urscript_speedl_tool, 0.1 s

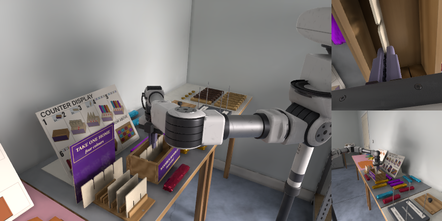R -37 536 857, -1 100 -1, 89 1 -45, 2. Base. Camera 633, 1 40 91, 100 -3 0

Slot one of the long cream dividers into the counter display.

speedl(in_tool([-0.002, -0.003, -0.003, 0.01, 0.02, -0.01]), a=5)
rq_move(199)
set_base([0.000, 0.000, 0.00])
